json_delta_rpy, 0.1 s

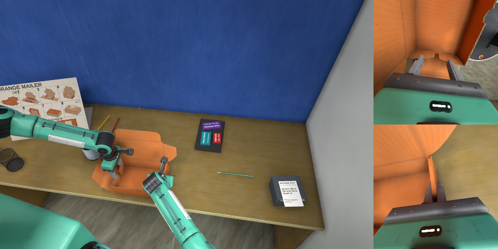R 577 -75 31, 58 10 -81, 18 -98 1, 8. L 523 138 78, 0 1 -100, -99 -15 0, 62. Base. Camera 57 -398 1094, 61 23 -76, 32 -95 -4

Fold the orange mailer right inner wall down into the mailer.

{"right": {"position": {"x": 0.1, "y": -0.4, "z": -5.5}, "rotation": {"roll": 0.1, "pitch": 0.0, "yaw": 0.1}}, "left": {"grip": 0.57}}
